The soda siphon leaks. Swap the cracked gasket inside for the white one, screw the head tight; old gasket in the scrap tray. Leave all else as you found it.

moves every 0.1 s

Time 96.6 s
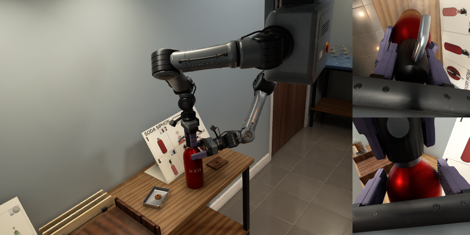C526 R492704561403509479479500598087e597645612 L495692562500600500471500596048e480577505

L499500499500552500500
L499500499500552500500e500501499
L500500500500552501500
L500500500500552501500e500502499
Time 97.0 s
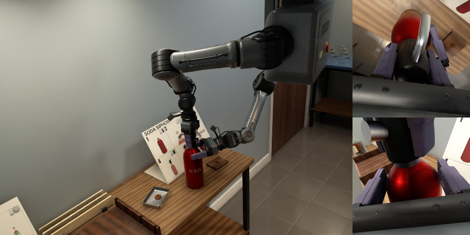C526 R492704561403509479479500598087e597645612 L496692561500600500549500587048e480577505

L499500500500552500500
L499500500500552500500e500502499
L499500500500552500500
L500500500500552500500e500500500
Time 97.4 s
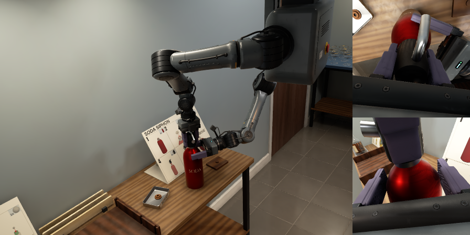C526 R491704561403509479479500598087e597645612 L495692561500600500597500525048e480577505

L500500500500552500500e500500500
L500500500500552500500e500498501
L500500500500552500500e500498501
L500500500500552500500e500500500
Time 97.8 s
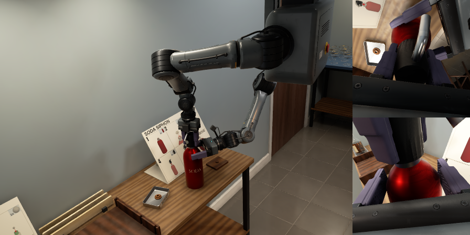C526 R492704561403509479479500598087e597645612 L495693561500600500586500448048e480577505

L500500500500552500500e500502499
L500500500500552500500
L500500500500552500500
L500500500500546500500
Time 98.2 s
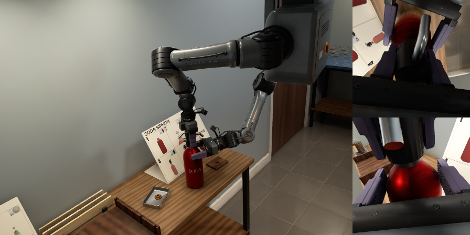C526 R492704561403509479479500598087e597645612 L495693561500600500523500403048e480576507

L500500500500534500500
L500500500500526500500
L500500500500523500500e501490509
L501500501500522500500e507473526
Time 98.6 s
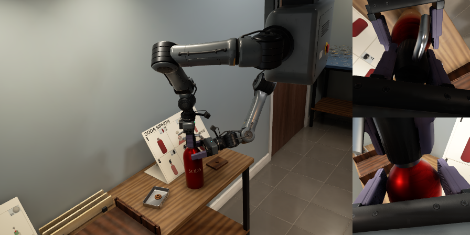C526 R492704561403509479479500598087e597645612 L495693561500600500483500401048e480572510

L500500500500515500500e509470529
hold
hold
L500500500500500500516
hold
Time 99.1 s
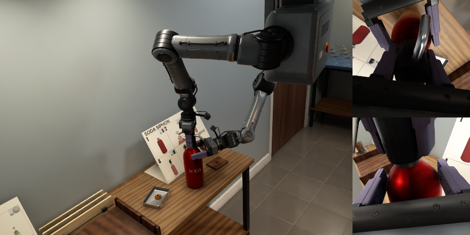C526 R492704561403509479479500598087e597646612 L495693561500600500474500404048e482564517

hold
hold
hold
hold
hold
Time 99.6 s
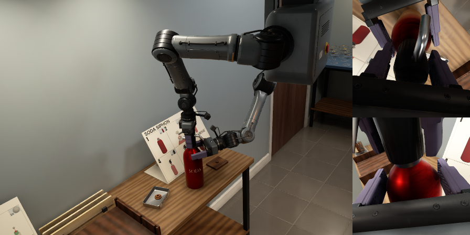C526 R492704561403509479479500598087e597645612 L495693561500600500474500404064e482564517

L500493499500499500500
L500483500500496500500e497495488
L500472500500491500500e496490482
L500464500500486500500e495489475
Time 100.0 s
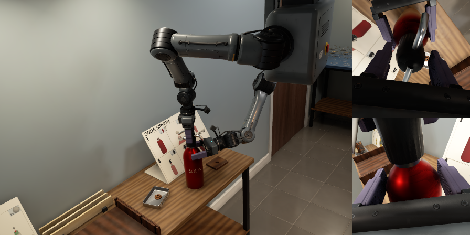C526 R492704561403509479479500598087e597645612 L495683561500600500483500401064e481561512

L500464501500483500500e496490477
L500470500500481500500
L500482500500471500500
L500494500500458499500e496514487
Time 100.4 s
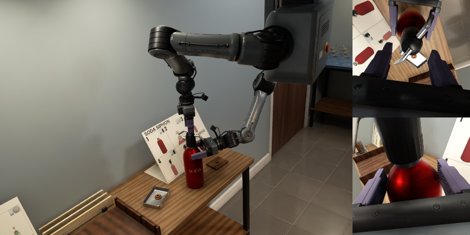C526 R492704561403509479479500598087e597645612 L495672561500600500523500403064e480558504

L501499500500452499500e496521488
L500501500499450500500
L500500500500449500500
L500500500500450500500
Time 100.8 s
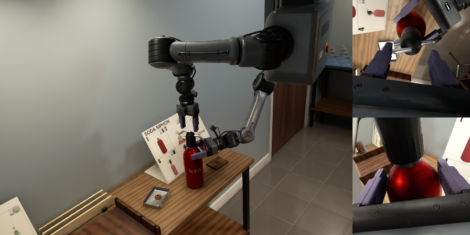C526 R492704561403509479479500598087e597646613 L495672561500600500585500447064e479565500

L500500500500450500500
L500500501500449500500
L500501500500450500500e500506498
L500500500500450501500
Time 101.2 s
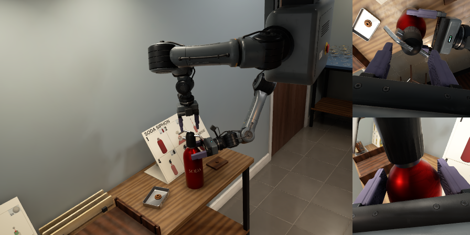C526 R492704561403509479479500598087e597646613 L495672561500600500598500522064e479569498

L500500500500450500500e501503499
Re500499499 L500501499500450500500
L500500500500449500500
L501500500500449500500
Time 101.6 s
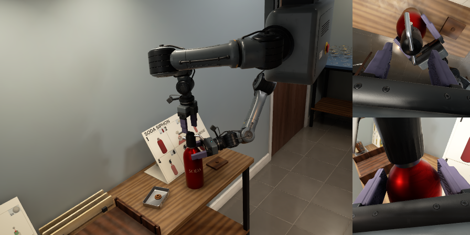C526 R492704561403509479479500598087e597645612 L495672561500600500554500584064e479572497

L500499500500450500500e500506499
L500500500500450500500
L500500500500449500500
L500501500500450500500e500503499
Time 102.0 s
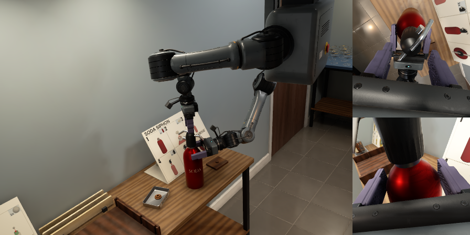C526 R492704561403509479479500598087e597645612 L495672561500600500479500598064e479576496

L500500500500450500500e500496504
L500499500500450500500
L500500500500450500500e500504498
L500501500500449500500e500498502
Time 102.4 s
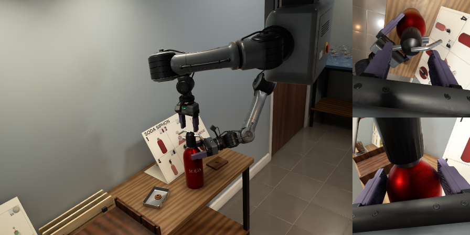C526 R492704561403509479479500598087e597645612 L495672561500600500417500555064e479576496

L500500501500449500500e500495504
L500500500500450500500
L500500500500450499500e500503498
L500500500500449500500
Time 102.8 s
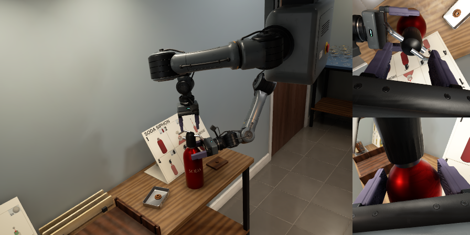C526 R492704561403509479479500598087e597645612 L495672561500600500402500480064e479576496

L499500500500449500500e500502499
L500501500500450500500
L500507500500460500500
L500519500500472500500
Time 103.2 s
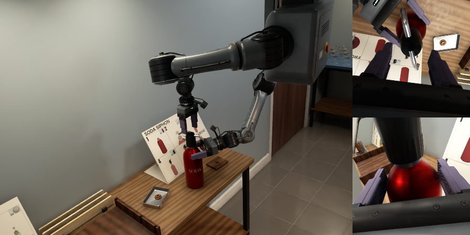C526 R492704561403509479479500598087e597645612 L495675561500600500436500424064e479578495

L500531500500479500500
L500539500500482500500
L501536499500487500500
L501526500500493500500
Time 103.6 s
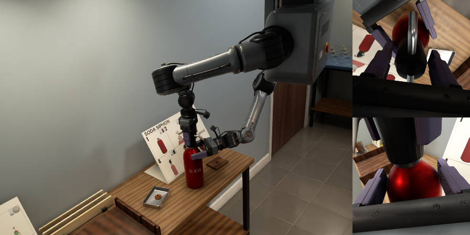C526 R492704561403509479479500598087e597645612 L495690561500600499456500410064e480588497

L500514500501497500500e501504501
L500505500e500500501
hold
hold
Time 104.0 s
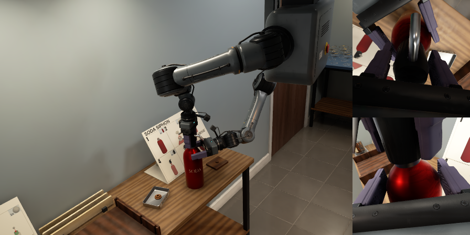C526 R492704561403509479479500598087e597646613 L495693561500600500457500410064e481590498

L500500500500500500460
L500500500500500500460
L500500500500500500460
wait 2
L500500500500500500460
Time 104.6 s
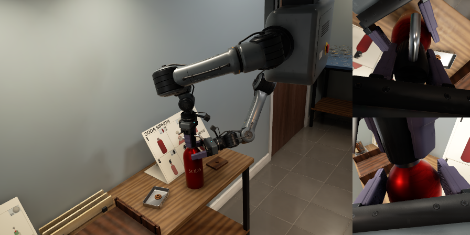C526 R492704561403509479479500598087e597646613 L495693561500600500457500410048e481590498

L500500500500500500490
L500500500500500500490
L500500500500500500490
L500500500500516500500
L500500500500538500500
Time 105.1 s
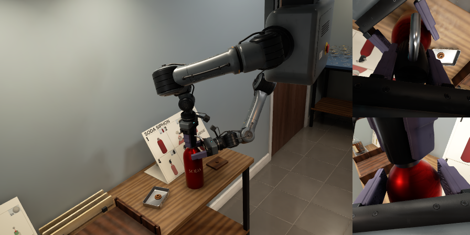C526 R492704561403509479479500598087e597646613 L495693561500600500441500419048e481589498

L500500500500550500500e498488505
L500500500500552500500
L500500500500552500500
L500500500500553500500e499488507
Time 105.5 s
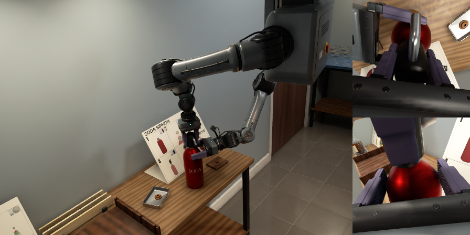C526 R492704561403509479479500598087e597645613 L495693561500600500401500486048e480585500

L500500500500553500500
L500500500500553500500e499487507
L500500500500553500500
L500500500500553500500
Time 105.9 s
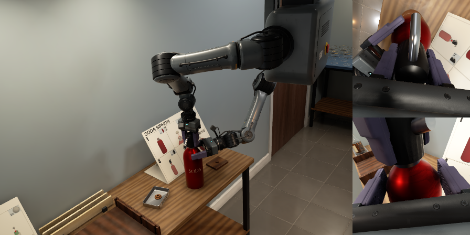C526 R492704561403509479479500598087e597646613 L495693561500600500422500563048e480580504

L500500500500552500500e500495503
L500500500500553500500
L500500500500553500500e500501499
L500500500500553500500
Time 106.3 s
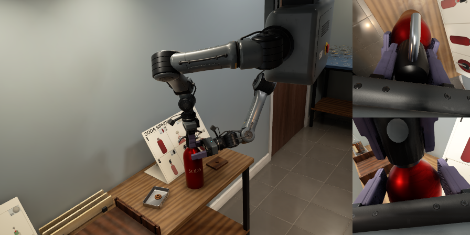C526 R492704561403509479479500598087e597646613 L495693561500600500492500600048e480578505

L500500500500552500500e500499500
L500500500500552500500
L500500500500553500500e500501499
L500500500500553500500
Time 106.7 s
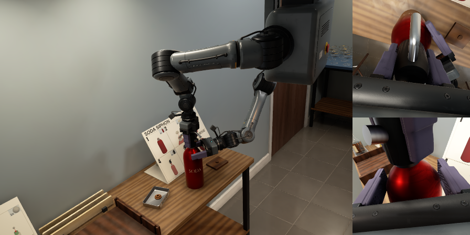C526 R492704561403509479479500598087e597645612 L495693561500600500567500574048e480578505

L500500500500553500500e500502498
L500500500500553500500
L500500499500553500500e500501499
L500500500499553500500
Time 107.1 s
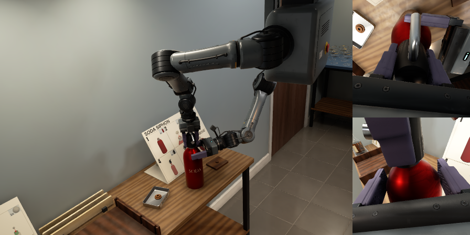C526 R492704561403509479479500598087e597645612 L495693561500600500600500502048e480578505

L500500500500552500500e500502499
L500500500500552500500e500502499
L500500499500553500500e500502499
L500500500499553500500
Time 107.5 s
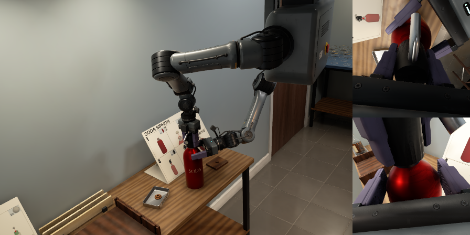C526 R492704561403509479479500598087e597646612 L495693561500600500570500429048e480578505

L500500500500553500500
L500500500500553500500
L500500500500543500500
L500500500500531500500
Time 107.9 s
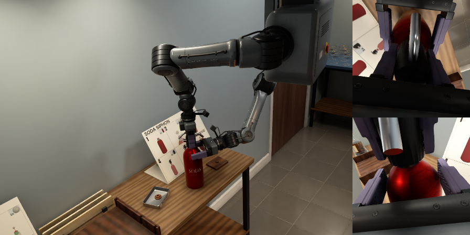C526 R492704561403509479479500598087e597646613 L495693561500600500507500400048e480574508

L500500500500524500500
L500500500500522500500e502490509
L500500500500521500500e508474527
L500500500500513500500e508474525
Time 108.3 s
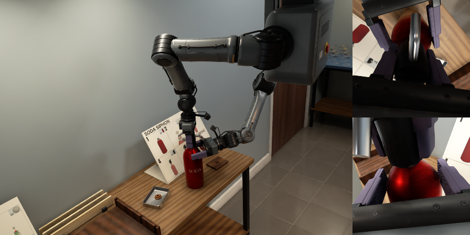C526 R492704561403509479479500598087e597646613 L495693561500600500475500403048e482567515

hold
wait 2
L499500500500500500516
hold
hold
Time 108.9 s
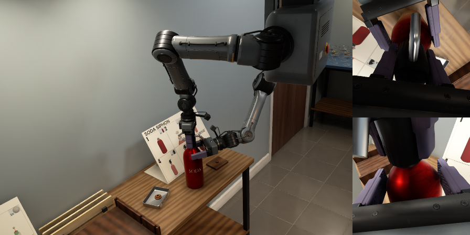C526 R492704561403509479479500598087e597646613 L495693561500600500473500404051e482565517

L500500500
L501498500500499500500
L500490500500498500500e498497493
L500480500500495500500e496494485
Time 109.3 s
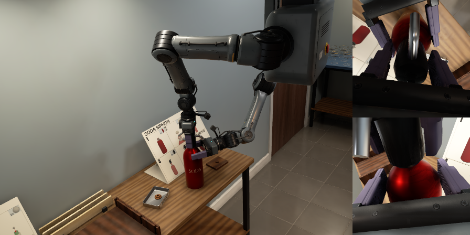C526 R492704561403509479479500598087e597646613 L495691561500600500475500403064e482564516

L500470500500490500500e497488484
L500463500500485500500e496488477
L500465500500482500500e497491479
L500474499499478500500
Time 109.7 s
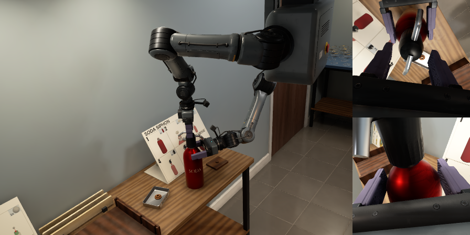C526 R492704561403509479479500598087e597645613 L495677561500600500496500400064e481559506

L500485501500466500500e497505487
L500496501500454500500e496517488
L500501499499449500500e497518492
L500500500500448500500
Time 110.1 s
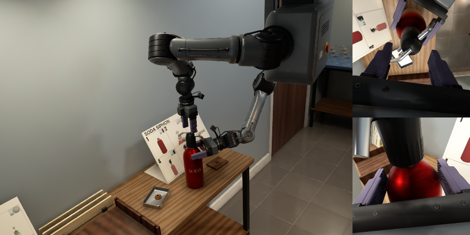C526 R492704561403509479479500598087e597645612 L495673561500600500557500418064e479564502

L500500500500448500500
L500501500500447500500
L500501500500447500500
L501500500500448500500e500507497
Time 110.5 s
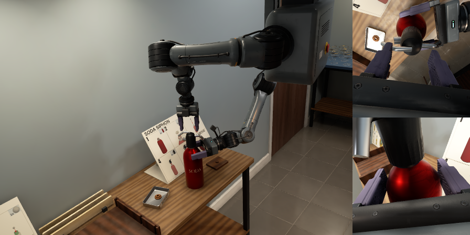C526 R492704561403509479479500598087e597645612 L495673561500600500599500485064e479569499

L500500500500448500500
L500500500500447500500e499505498
L500500500500447500500
L500500500500448500500e499505499
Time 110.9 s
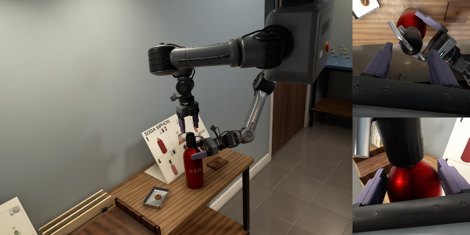C526 R492704561403509479479500598087e597645612 L495673561500600500579500561064e479572497

L500501500500448500500
L500501501500450500500
L500511500499461500500
L500523499499474500500
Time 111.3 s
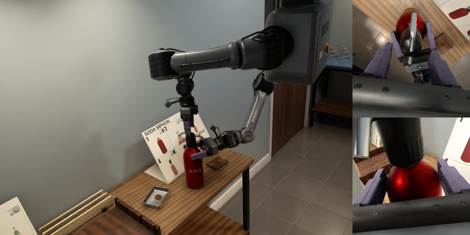C526 R492704561403509479479500598087e597646613 L495675561500600500519500598064e479576497

L501533500500481500500
L500539500500483500500
L500534500500488501500
L500523500501494501500
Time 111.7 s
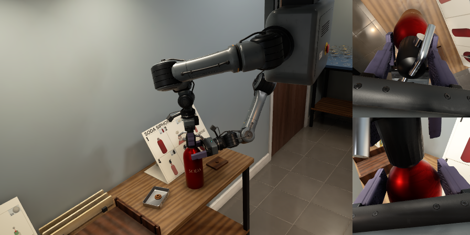C526 R492704561403509479479500598087e597646613 L495690561500600499493501600064e480586499

L500511500501498500500
hold
L500500500500500500500
hold
L500500500500500500460
L500500500500500500460
L500500500500500500460
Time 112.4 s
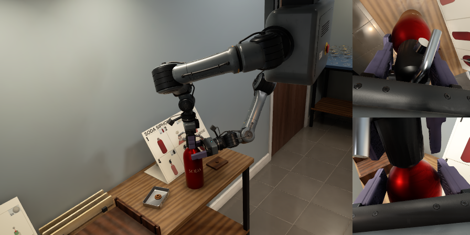C526 R492704561403509479479500598087e597646613 L495693561500600500491500600064e480588499

hold
hold
L500500500500500500460
L500500500500500500490
L500500500500500500490
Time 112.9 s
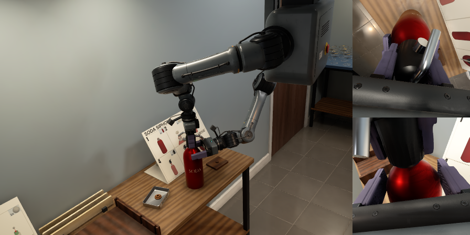C526 R492704561403509479479500598087e597646613 L495693561500600500491500600047e480588499

L500500500500504500490
L500500500500523500500
L500500500500544500500
L500500500500552500500
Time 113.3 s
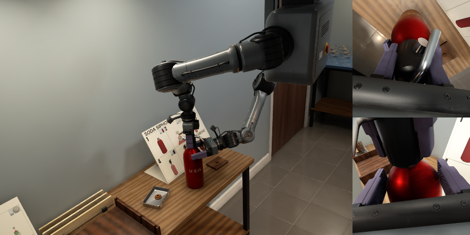C526 R492704561403509479479500598087e597646613 L495693561500600500526500596047e480586500

L500500500500553500500
L500500500500554500500e499487507
L500500499500554500500
L500500499500554500500
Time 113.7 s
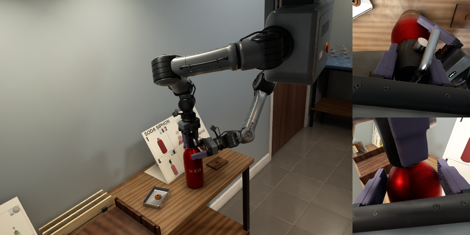C526 R492704561403509479479500598087e597645613 L495694561500600500589500546047e480581503

L500500499500554500500
L500500499500554500500e500495503
L500500499500554500500
L500500499500554500500e500499500
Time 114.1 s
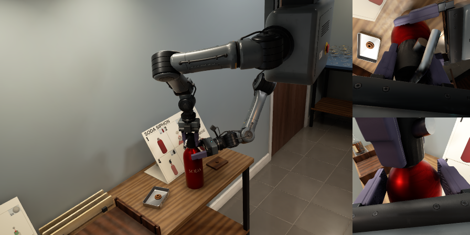C526 R492704561403509479479500598087e597646613 L495694561500600500594500465047e480578505

L500500500500553500500e500501499
L499500499500547500500e500503498
L499500499500540500500
L499500499500534500500
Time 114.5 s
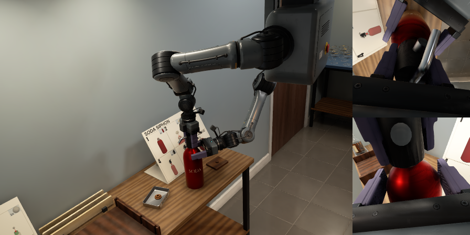C526 R492704561403509479479500598087e597645612 L495694561500600500547500412047e480578505

L500500500500529500500
L500500500500524500500
L500500500500520500500
L499500500500517500500
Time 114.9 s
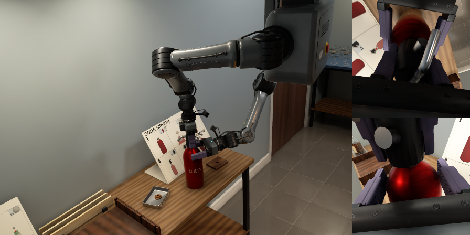C526 R492704561402509480480500598087e597646612 L495694561500600500513500401047e480576507

L499500500500514500500
hold
hold
hold
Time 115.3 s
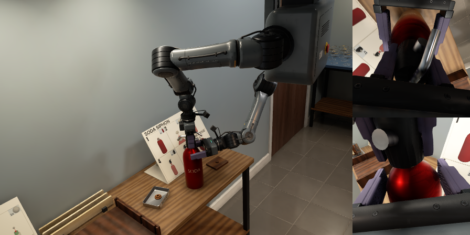C526 R491704561402508483483500599087e597646610 L495694561500600500505500400047e480575508

R502501499500495500510 L501500500500505500540
L501500500500505500540
L501500500500505500540
L501500500500505500540
L501500500500505500540
L500500500500504500539
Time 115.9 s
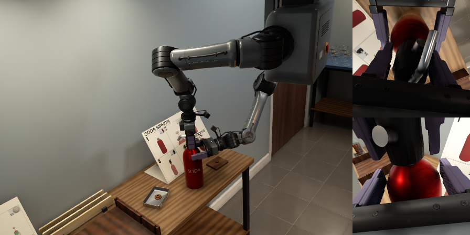C526 R492704561402509481481500598094e597646612 L496694561500600500502500400069e480575508

L499500500500502500500
hold
R500500499
hold
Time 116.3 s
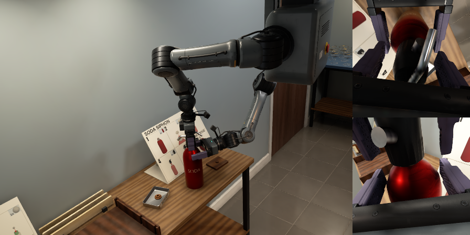C526 R492704561403509479479500598094e597646612 L495694561500600500500500400087e480575508

hold
hold
hold
hold
R503500501 L500496500
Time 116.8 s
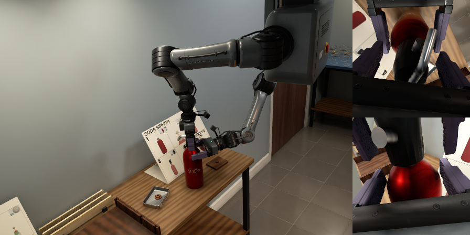C526 R492704561403509479479500598094e597646612 L495694561500600500500500400094e480575508

R508500502 L500490500
R519500504 L500480501
R531500506500500499500 L500467501
R537499508501500496500 L501458499
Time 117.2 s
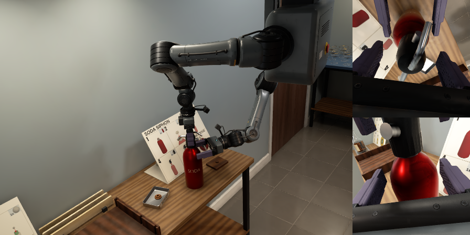C526 R500704562403509479479500598094e601646618 L495685561500600500500500400094e479569505

R537495508502500490500 L502453497501500501500
R534491507503500486500 L506458494504500505500
R530489506503500484500 L512471488508500509500
R526490504503500484500 L516482484511500511500
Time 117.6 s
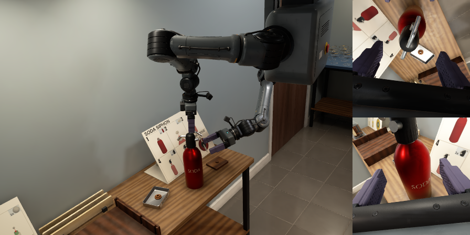C526 R515700566406529480480500598094e608640636 L498667559492599507500507400094e479559496

R523491504503499486500e504483527 L516487483511500510500
R518492504503499489500 L512490487509500508500
R512495503502500492500 L508494492506500506500
R506498501 L505497495503500503500
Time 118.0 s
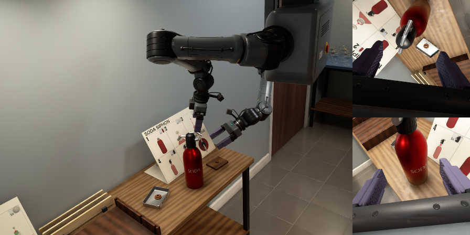C526 R524697568413546482479500598094e610635645 L504662553479596521498521402094e480558487

R502499501500500499500 L502499498501500501500
hold
hold
hold
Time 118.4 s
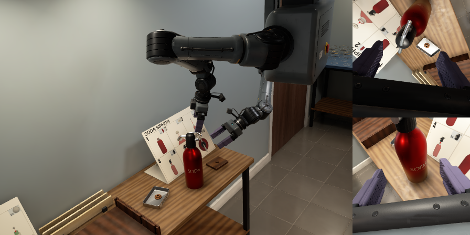C526 R524697568414547482479500598094e610634646 L504662552478595522498522402094e480558487

hold
hold
hold
hold
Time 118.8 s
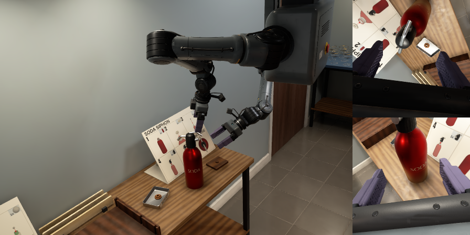C526 R524697568413547482479500598094e610634646 L504662552478595522498522402094e480558487

hold
